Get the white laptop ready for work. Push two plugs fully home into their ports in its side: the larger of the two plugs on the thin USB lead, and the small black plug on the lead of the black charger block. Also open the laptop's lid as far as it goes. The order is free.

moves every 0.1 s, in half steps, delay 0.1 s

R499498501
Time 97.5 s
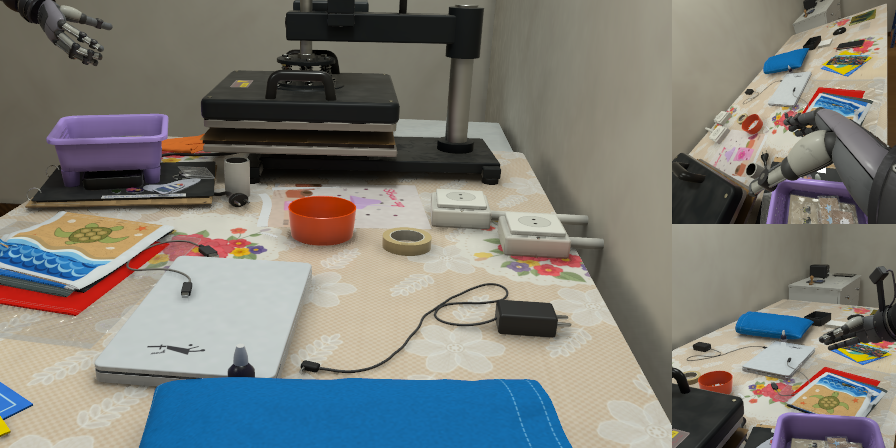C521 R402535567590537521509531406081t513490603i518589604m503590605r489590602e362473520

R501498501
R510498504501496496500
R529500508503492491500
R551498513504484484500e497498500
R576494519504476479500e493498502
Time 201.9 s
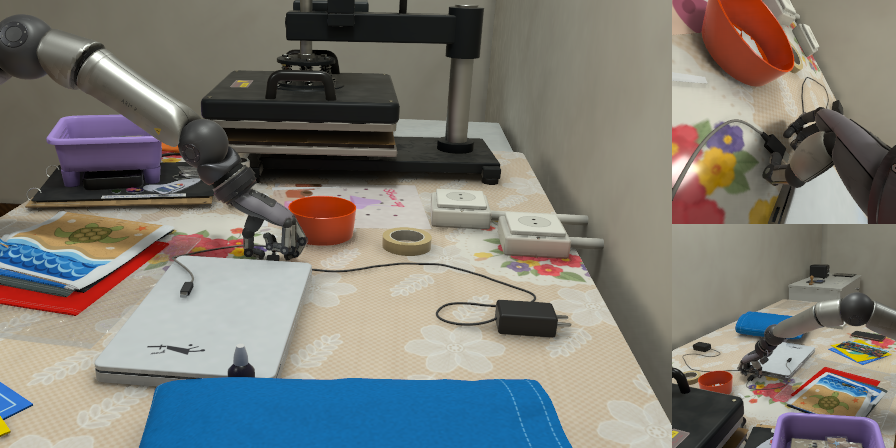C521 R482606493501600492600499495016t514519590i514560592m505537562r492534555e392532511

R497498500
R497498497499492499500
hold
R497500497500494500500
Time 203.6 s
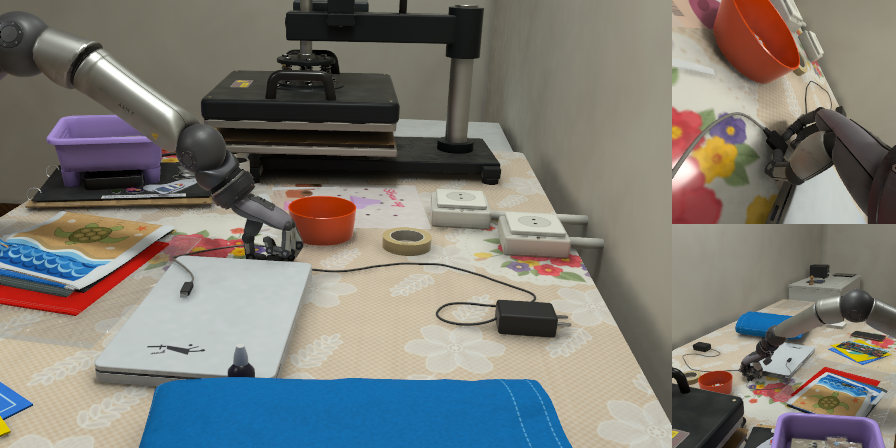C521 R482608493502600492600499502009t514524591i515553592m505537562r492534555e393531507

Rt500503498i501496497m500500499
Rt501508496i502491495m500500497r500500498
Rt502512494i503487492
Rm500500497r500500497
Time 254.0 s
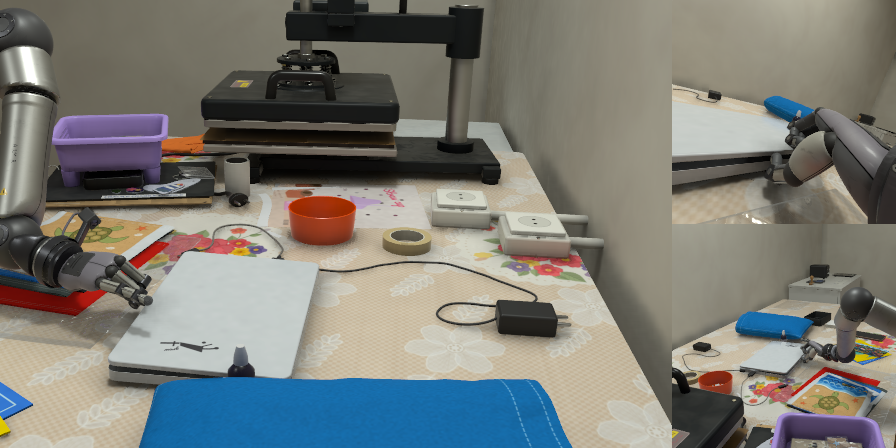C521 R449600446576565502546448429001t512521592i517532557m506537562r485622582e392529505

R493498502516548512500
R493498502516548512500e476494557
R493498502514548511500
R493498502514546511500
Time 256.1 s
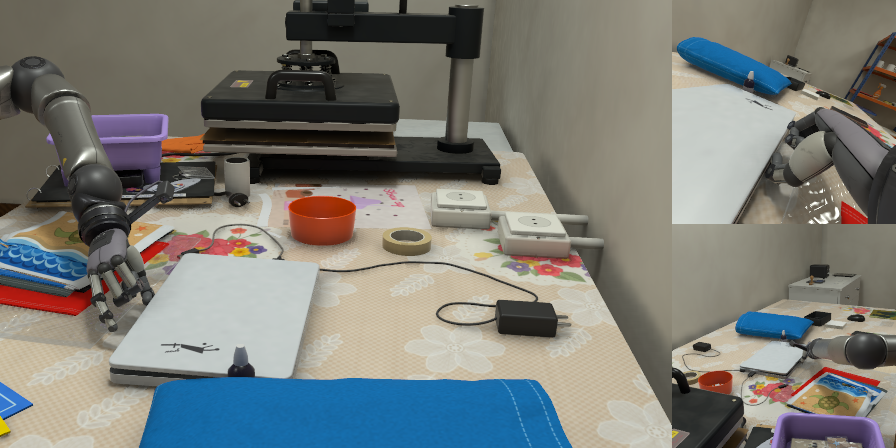C521 R447602446553580471492471405001t512521592i517532557m506537562r489593601e383550538

hold
hold
R497494500501494499500
R500494500503490500500
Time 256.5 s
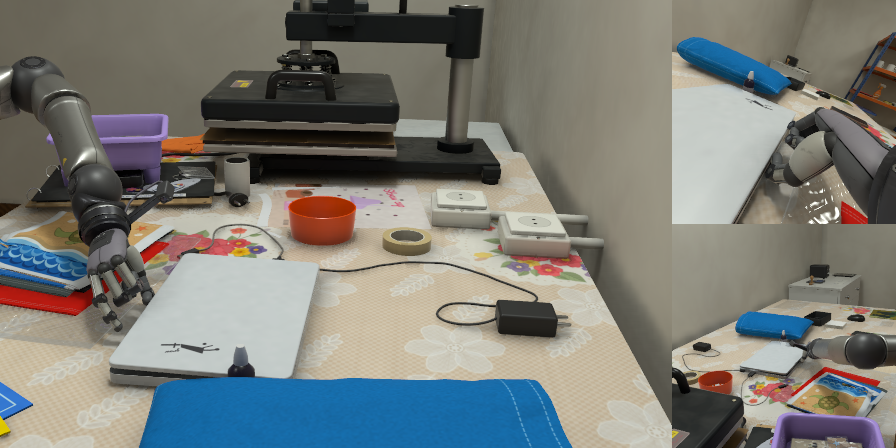C521 R447602446553580471492471405001t512521592i517532557m506537562r489584602e383550538

R499494499504486498500
R500496500504484498500
R500496500504484498500
R500496503504484498500
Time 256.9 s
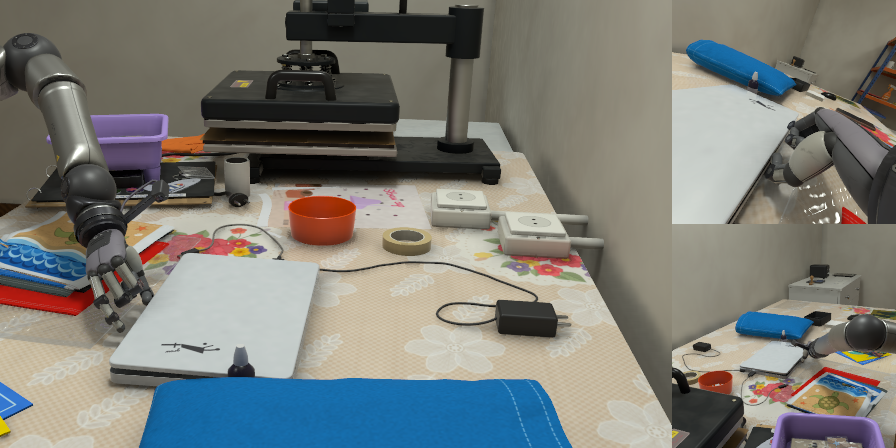C521 R447602445555580476498472404001t512521592i517532557m506537562r489584602e384539532

R502496504506484500500
R502496504506484500500
R503496503506484500500
R503496503504484498500
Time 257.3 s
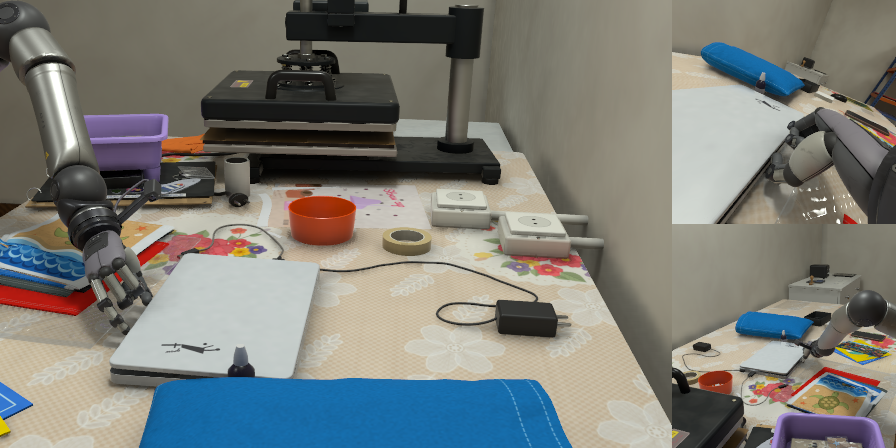C521 R448602446557580483507475404001t512521592i517532557m506537562r489584602e385525519

hold
hold
hold
hold
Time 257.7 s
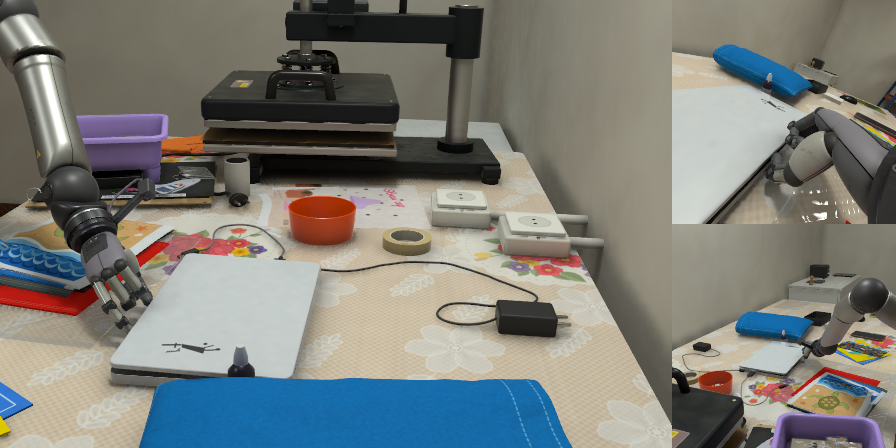C521 R448602446558580488513476404001t512521592i517532557m506537562r489584602e385522514

hold
R499494501503498500500
R499492501506498500500
R499492501506498500500
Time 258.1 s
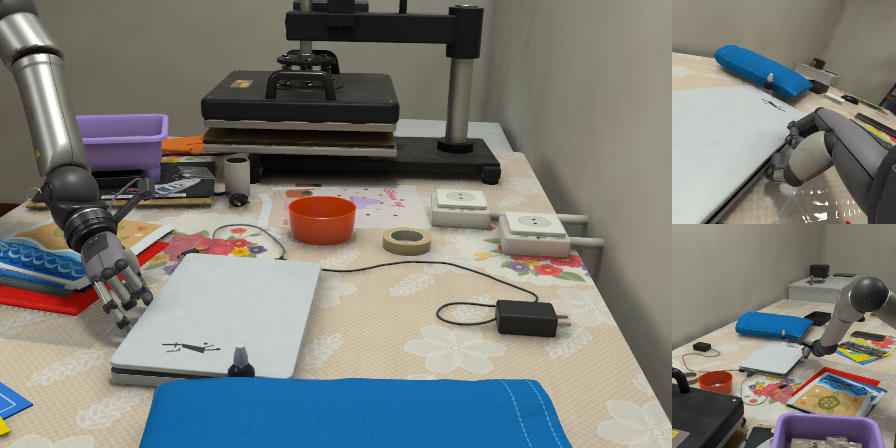C521 R448602446558580488513476404001t512521592i517532557m506537562r489584602e385521514

R499492501506498500500r501499500
hold
hold
R499494501r501498501
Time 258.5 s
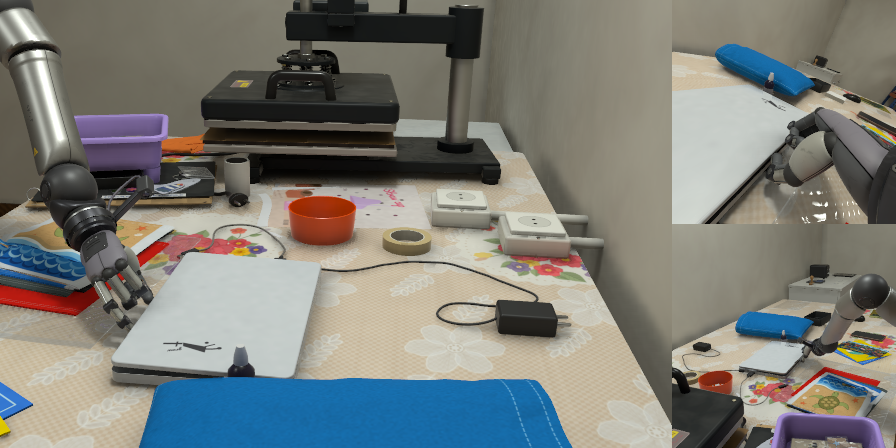C521 R448602446558581490514478403001t511521592i517532557m506537562r490584602e384519512

hold
hold
R499494501504498498500
R499492501507498498500
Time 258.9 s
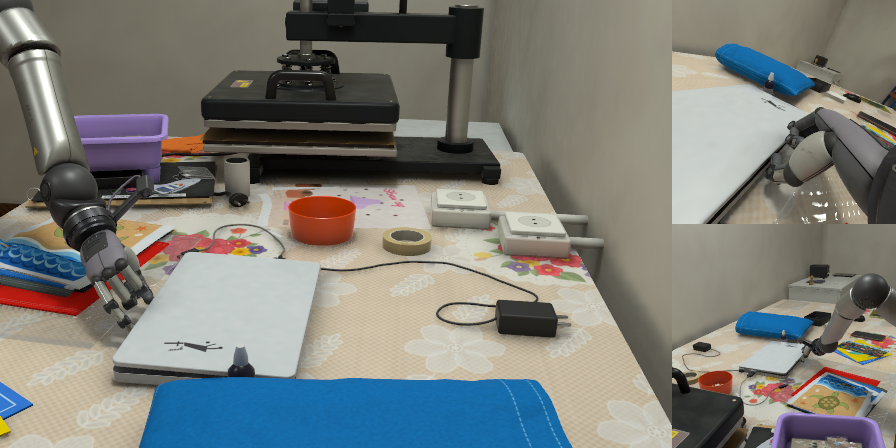C521 R449602446558581491514479403001t512521593i517532557m506537562r490584602e384519511

R499492501508498500500
R499492501508498500500
R499490501508498500500
R500490500507496498500
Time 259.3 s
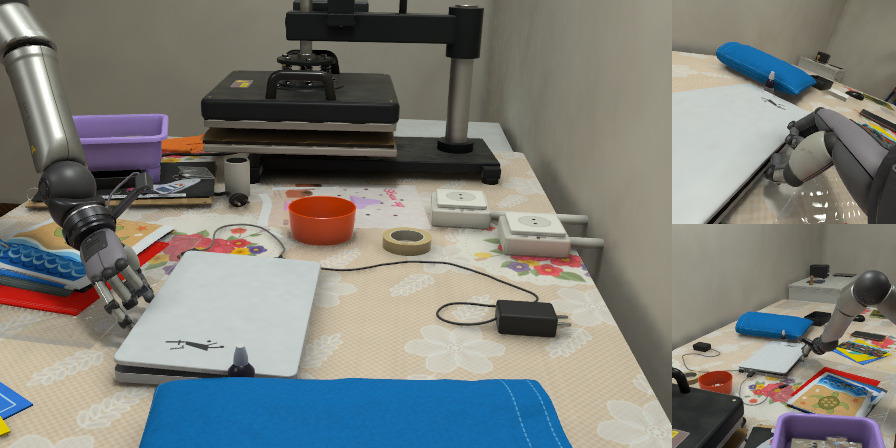C521 R449601446559581494514482403001t512521593i517532557m506537562r490584602e384518509

R500490500507496498500
R499492501507496498500
hold
R499494501
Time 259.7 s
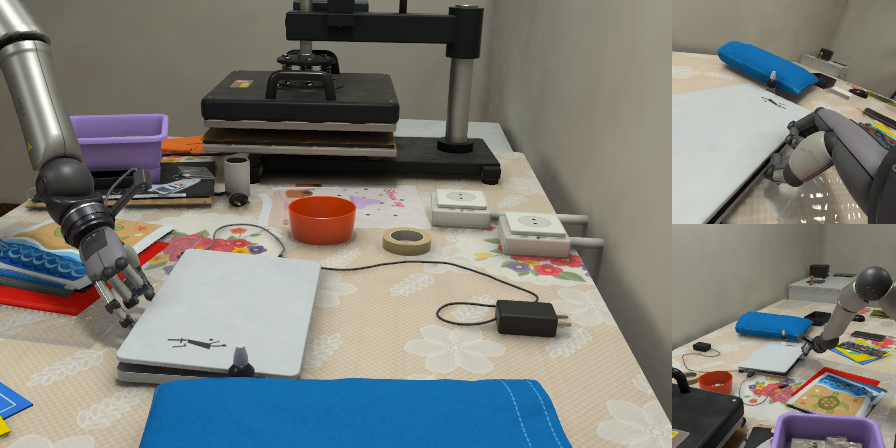C521 R449601446559581497516485402001t512521593i517532557m506537562r490584602e383515506

hold
hold
hold
R499494501504500498500
R499492501506500500500
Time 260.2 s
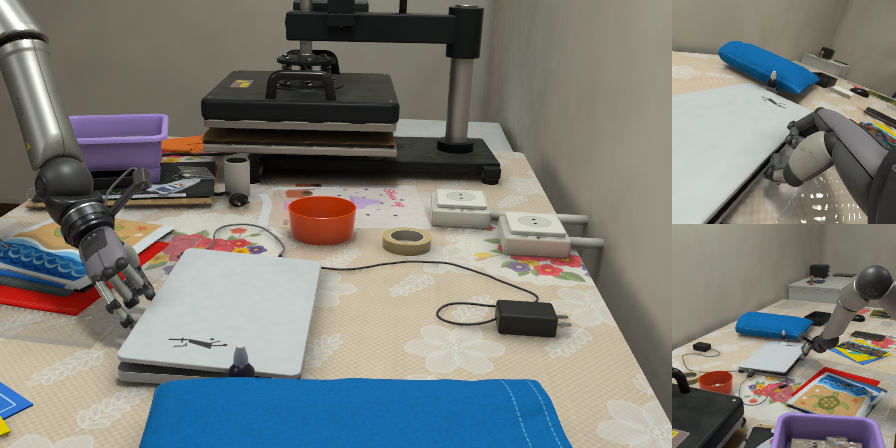C521 R449601446559581498516485402001t512521593i517532557m506537562r490584602e383515505

R499492501508498500500
R499492501508498500500
hold
R497490500
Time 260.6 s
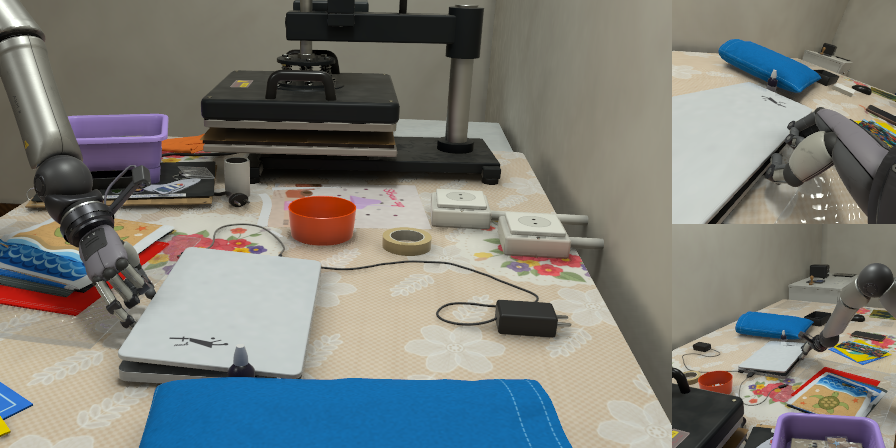C521 R449600446559581500516489402001t512521593i517532557m506537562r490584602e382514503

R496492502504498498500
hold
R497500500503500500500r499501500
hold
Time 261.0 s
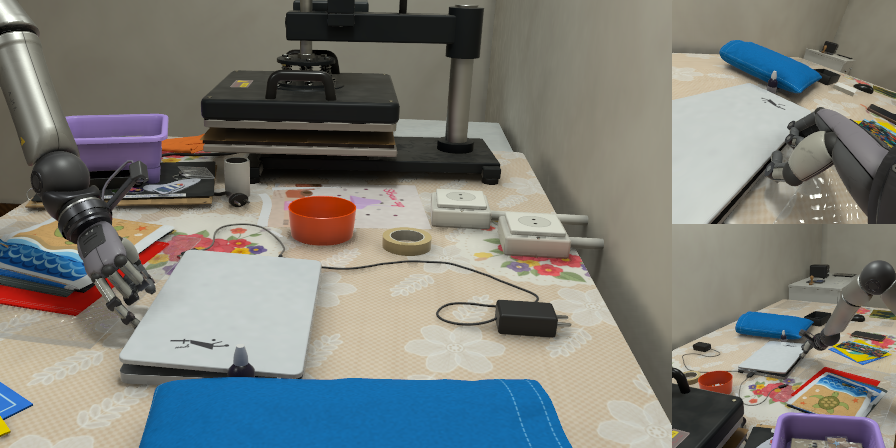C521 R449599446560580502517490402000t514523591i517532557m506537562r490582603e381512501

hold
hold
hold
R487498502500500497500
R476498505498500493500
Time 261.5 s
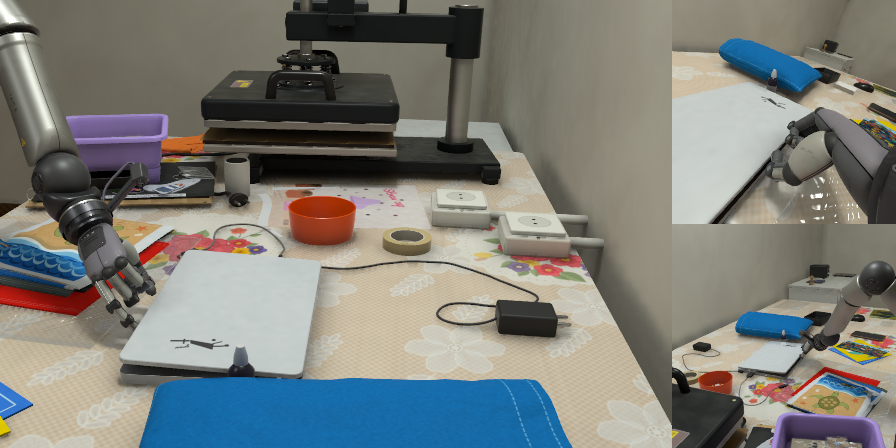C521 R449600446559580502516491402000t514523591i517532557m506537562r489584603e381512501

R473498508500502486500
R481498512501502479500
R486498515501502473500
R491500516501502470500
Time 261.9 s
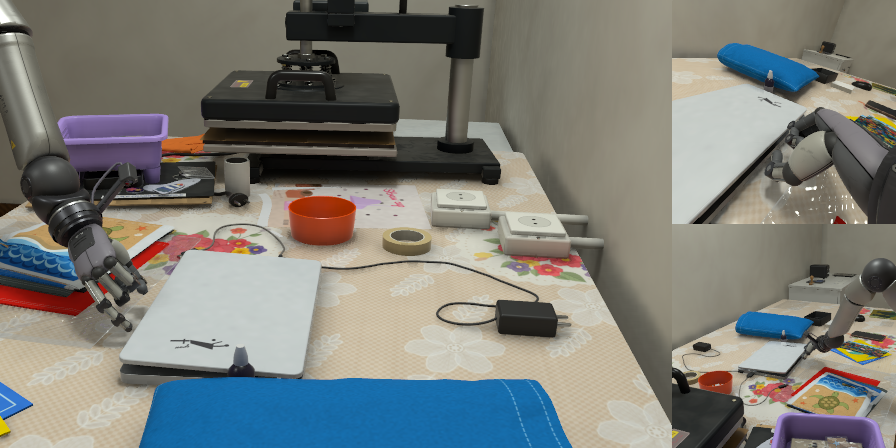C521 R446599447564577502515489402000t514523591i517532557m506537562r489584603e380511498

R492498514501504470500
R492498514501504470500
R493498516501504470500
R493500516499502469500
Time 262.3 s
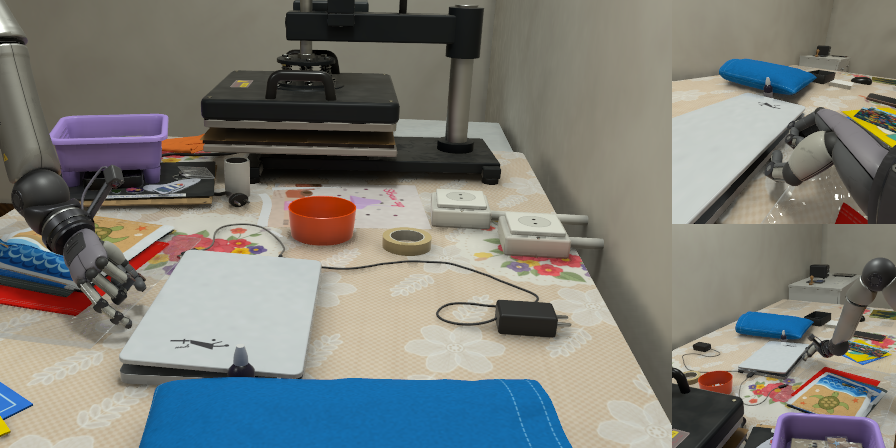C521 R445599449577564500511487401000t514523591i517532557m506537562r489584603e381511494

R493500516499502469500
R493500513499502469500
R493500513499502472500
R495500511501502476500
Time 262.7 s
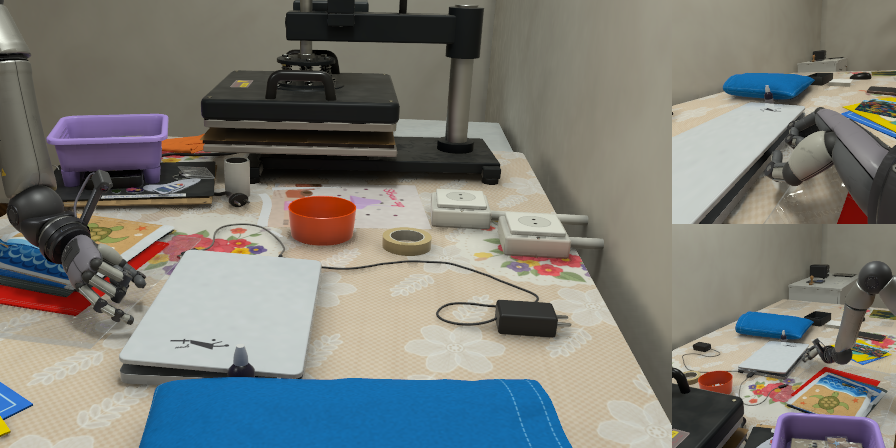C521 R445599451585552499508486401000t514523591i517532557m506537562r489584603e383514492

R495500509500502483500
R497498506
hold
hold
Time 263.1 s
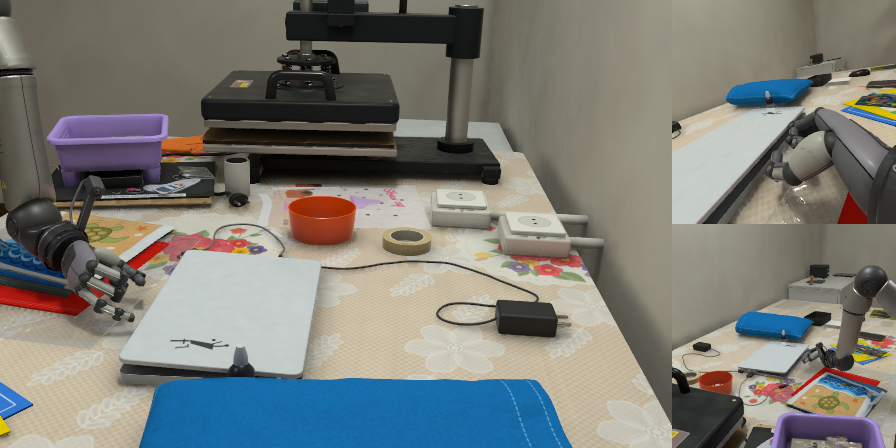C521 R445599453591542498505485401000t514523591i517532557m506537562r489584603e386516492

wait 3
R497500500
R499502499
hold
hold
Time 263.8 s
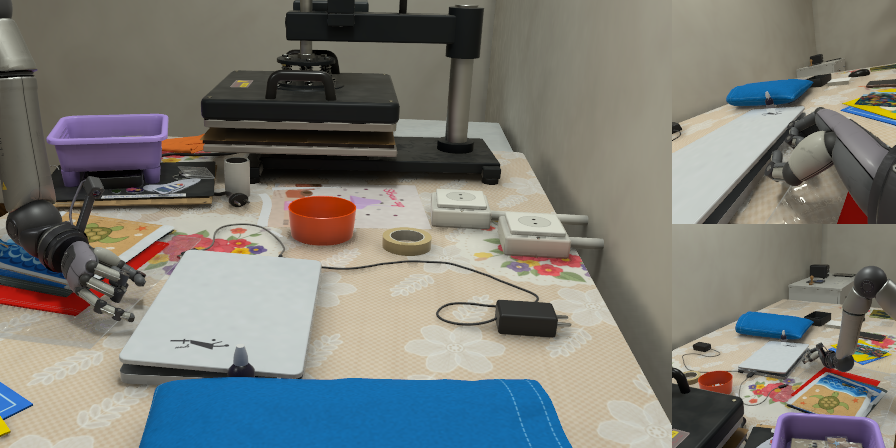C521 R444599452591542498505484401000t514523591i517532557m506537562r489584603e386517492

R499498501
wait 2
Rt497486511r499512497
Rt496482512
Rt496481509
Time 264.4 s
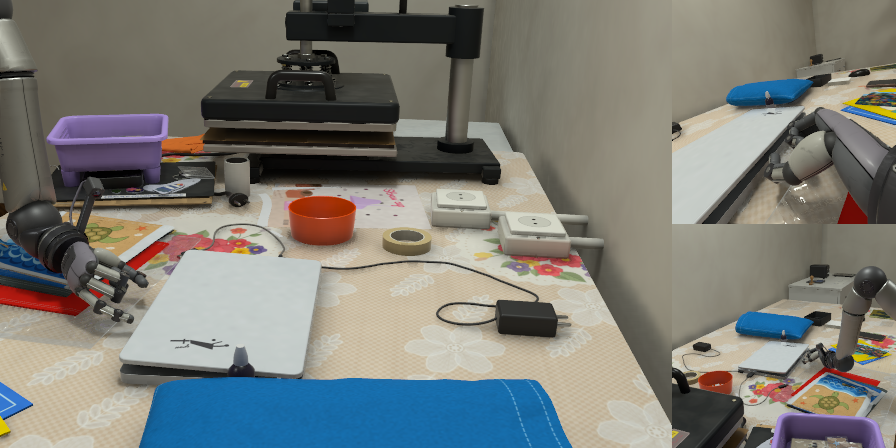C521 R444599452591542498505484401005t513517597i517532557m506537562r489590601e386517491

Rt497485504
Rt498487502r500501500
Rt498489500
Rt499492499
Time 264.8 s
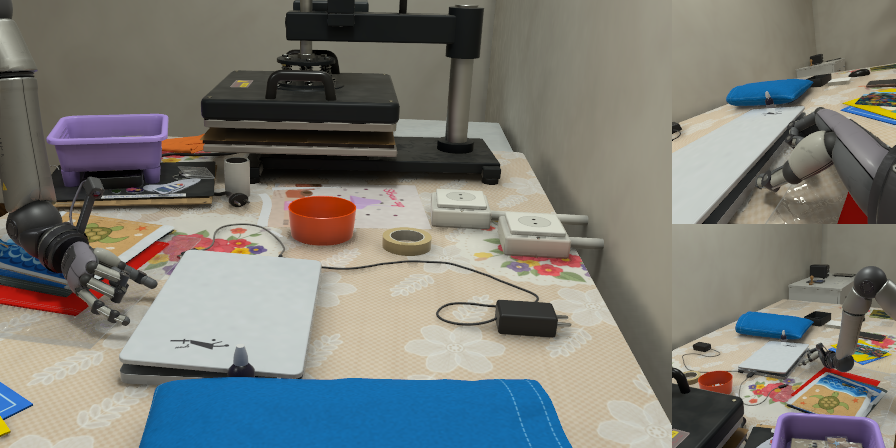C521 R445599452591542498505484401026t509496604i517532557m506537562r489596600e386517491

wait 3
R507500501500500497500
R513502501501502493500
R518502501500502492500
R521502501500502492500
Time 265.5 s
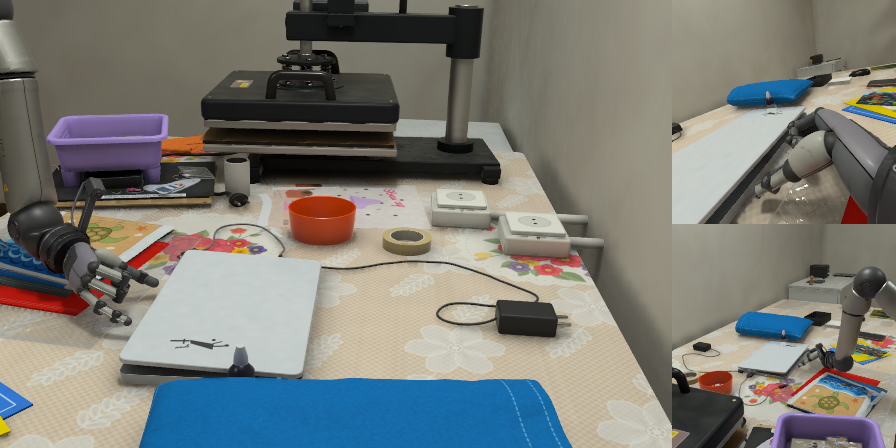C521 R445599452591541498505485401032t508490603i517532557m506537562r489596600e386517491

R518500501500500494500
R516500501
R513498501
R510498501501498499500
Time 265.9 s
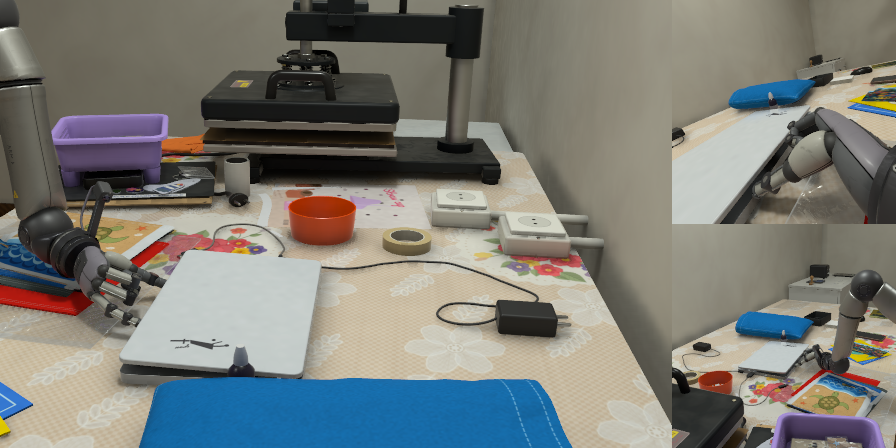C521 R449600452592538497503484401032t508490603i517532557m506537562r489596600e388520491

hold
hold
hold
hold
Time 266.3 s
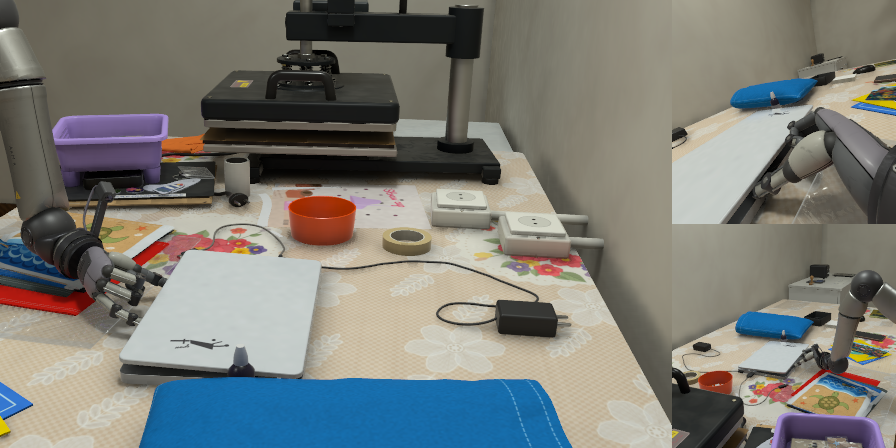C521 R450600452593538498504485401032t507490603i517532557m506537562r489596600e388520490

R501498501500500500500t501501500
R503498500503498500500t501502500
R503498500507498498500
R504496498510500498500t502504501
R504496498511502497500t503509502
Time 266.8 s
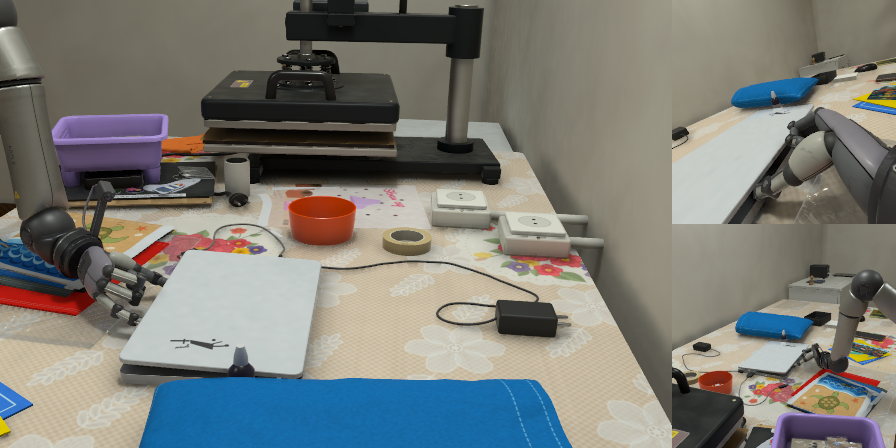C521 R450599452593537500505487401032t506490602i517532557m506537562r489596600e388519490

R503494497513502495500t504513503
R501494499514502494500t505515503
R500494497513502493500t507512503r499498501
R500494497513502493500t509511502r498497502
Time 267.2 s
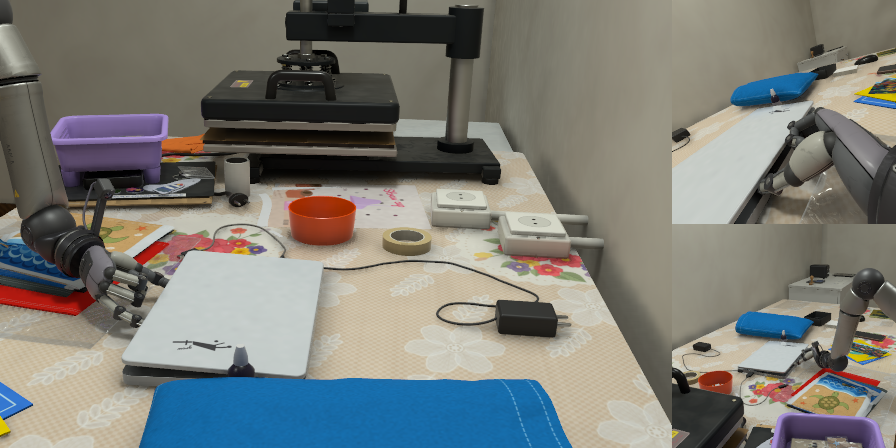C521 R451599452593536502505492400025t504497603i517532557m506537562r490597599e387518488

R500492497513502493500t511510502r496496503
R500494500511502494500t513509502r494495503
Rt512507501r499500500
Rt512505501r502502498
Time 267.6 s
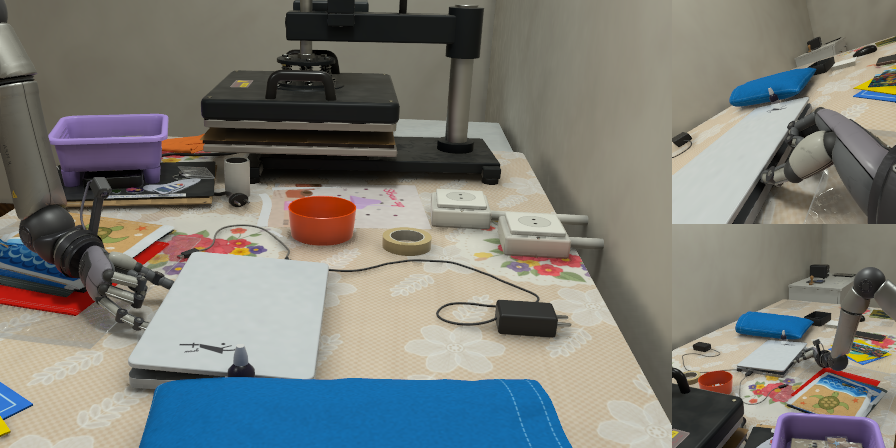C521 R451599452595532503504498400016t506506605i517532557m506537562r487594602e386518485

Rt512503501
Rt512503500
Rt511500500
Rt509498499
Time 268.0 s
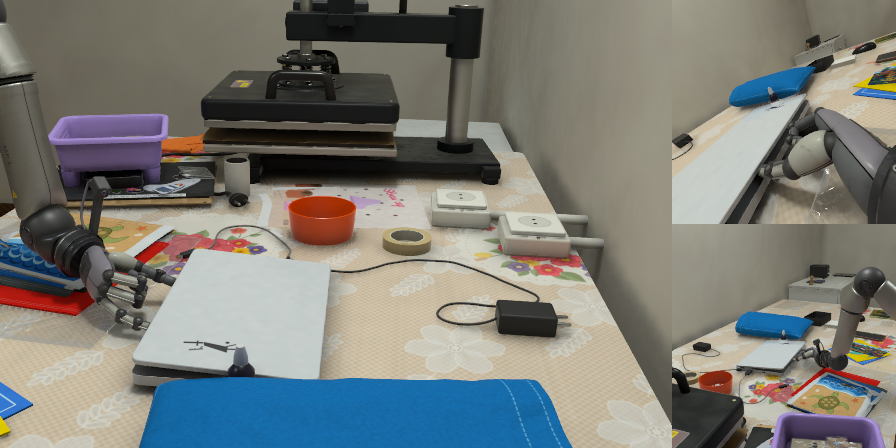C521 R451599452595532503504499400013t512509606i517532557m506537562r489596600e386518485

Rt508497500
hold
R499496501497500500500t508499500
R499496501494498500500t507499500
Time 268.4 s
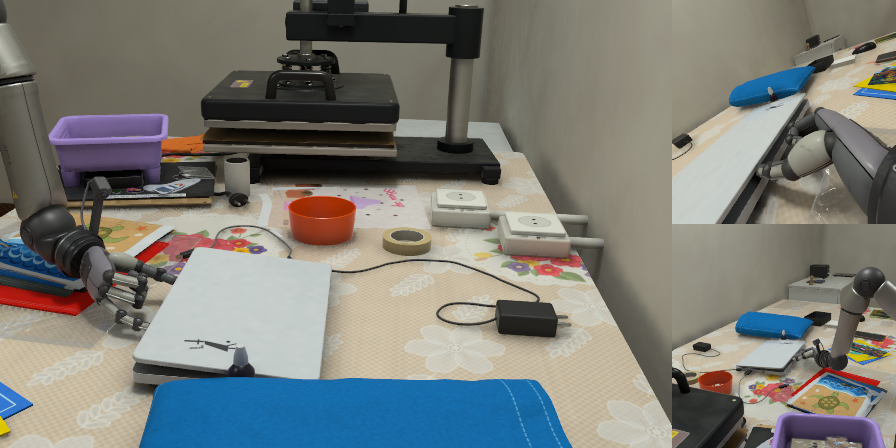C521 R451599452595532503503499400015t513507606i517532557m506537562r489596600e386518485

R499496501490496502500t507498500
R499496501490496502500
R499496501489496503500
R499500501489496503500t500492498
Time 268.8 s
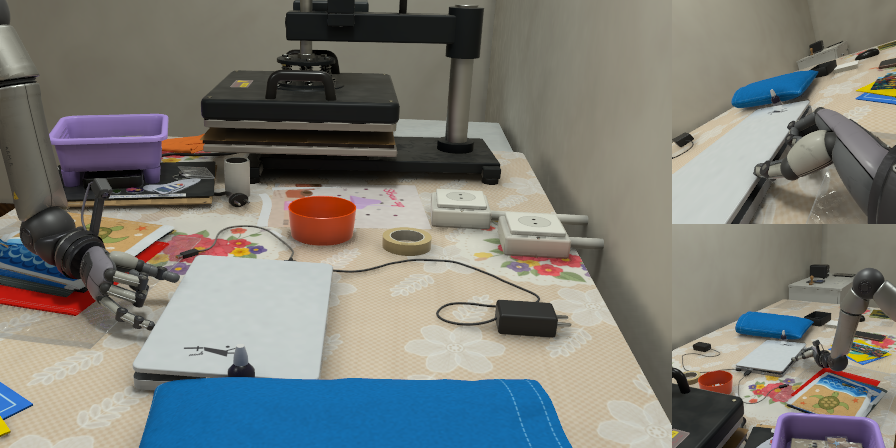C521 R451598452595532503505494400017t518505606i517532557m506537562r489596600e387519486

R501502501489494503500t491485497
R501502501489494503500t489486498
R500500500492496503500
hold
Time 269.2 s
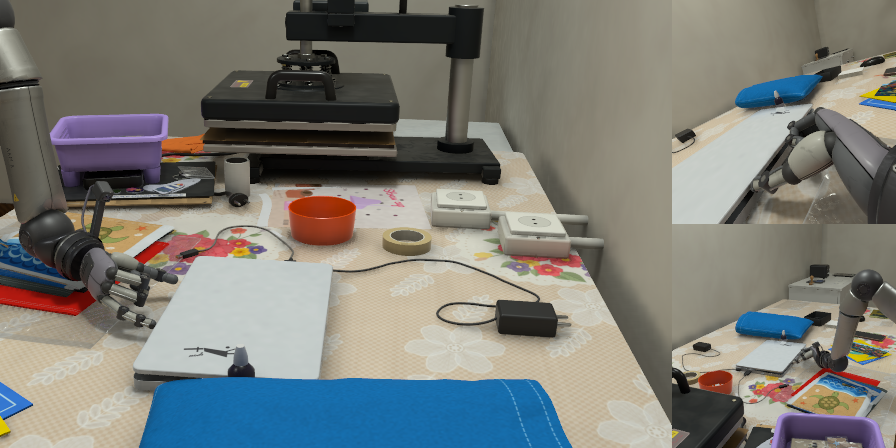C521 R452599452594535504508488401031t510491603i517532557m506537562r489596600e388520488

hold
Rt499500500
hold
R499498501
Rt504507501i501501510r500483503
R489492503499500501500t505511499i498522533r502448489
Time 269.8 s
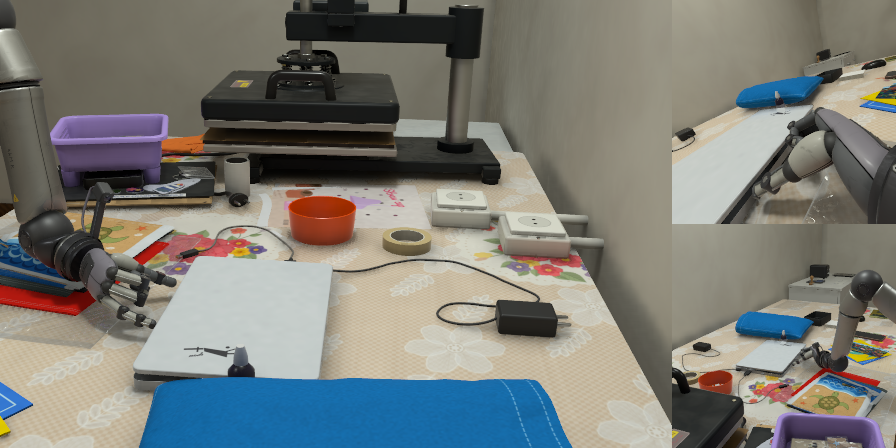C521 R451599452594535504509487401032t508490603i517532557m506537562r489596600e388520488

R479484505496500504500t504513493i497524532r503441460
R479484505493502510500t501513487r502461453
R487490507491502516500t501511488
R497498509488502519500t501510493
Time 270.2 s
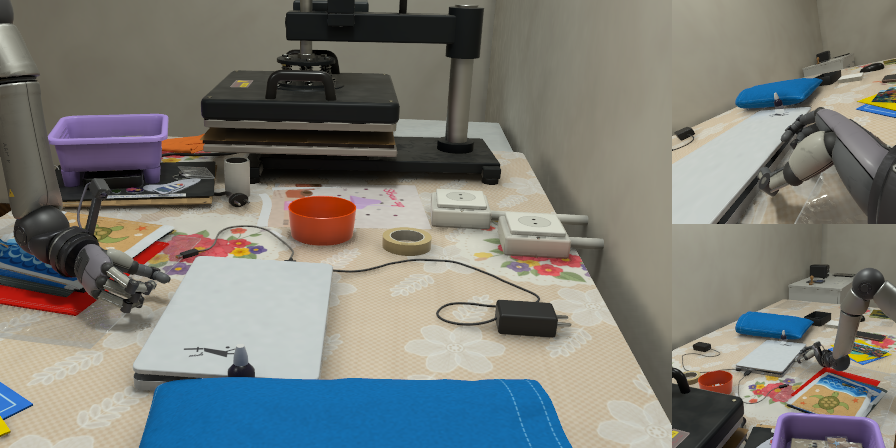C521 R449598452593537503509485401027t513505598i515553590m506537562r491534567e387518489

R502502510488502522500t501511497
R505502510488504522500t501510500
R505502510488504522500t500507498i501492497m500499499r500500499
R505502510488504522500t500499500i500501500m500500501r501500500
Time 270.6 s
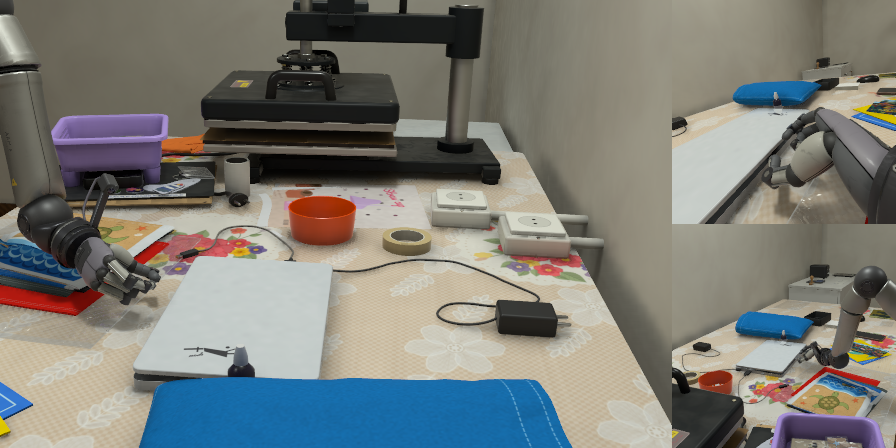C521 R449598453588547499509480402016t514518591i514555591m506537562r491534555e385516494

R503500508488502519500t501502500i500502501
R502500507492502514500t501508498i501495498m499500500r500500499
Rt500501500i500501500m499500500r500500501
Rt500501500
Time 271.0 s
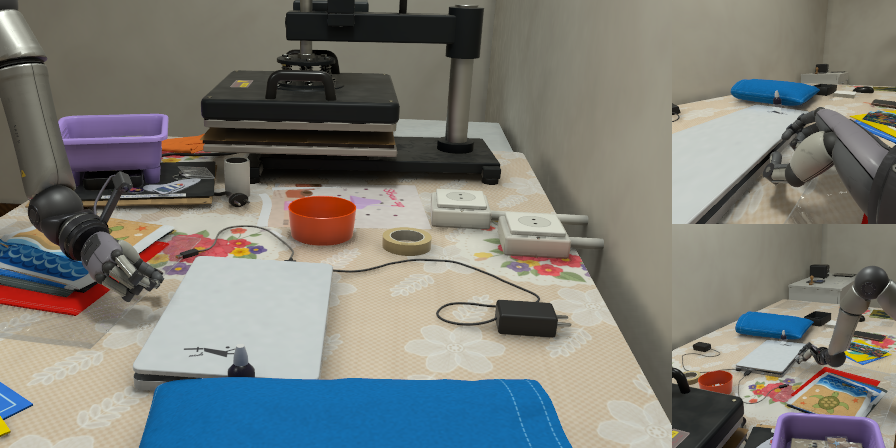C521 R450599454583556494510475404010t515522590i515554591m505537562r492534555e385516499

Rr500500501
hold
hold
Ri503489502r500497507
Ri503484489r499501511
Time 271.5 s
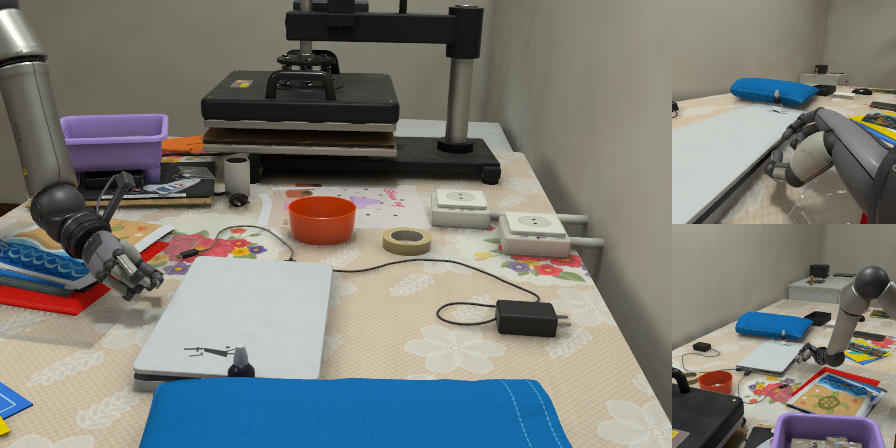C521 R450599454582557494510475404010t515524590i515555591m505537562r492534556e384516500

Ri502484488r499505514
Ri499486486r499508515
Ri499490485r499510514
Ri499491484r499512513
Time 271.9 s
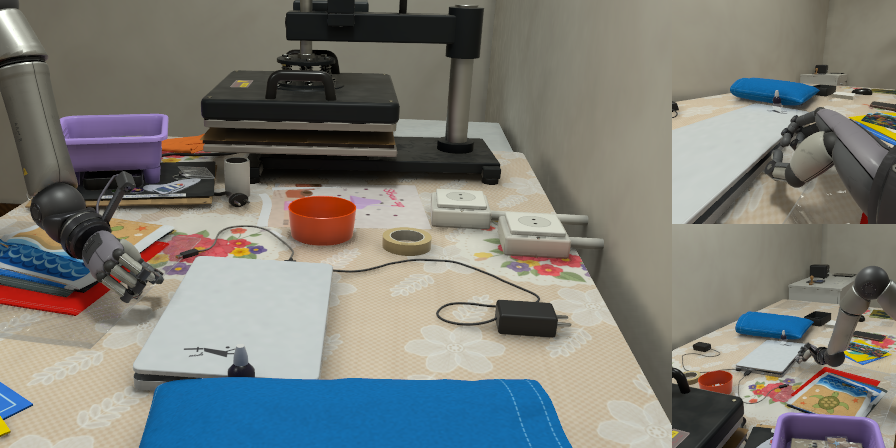C521 R450599454582557494510475404000t515524590i517535578m505537562r491538574e384516500

Ri500495486r499515512
Ri500500490r500517510
Ri500502493r499519508
Ri500503495r499521505
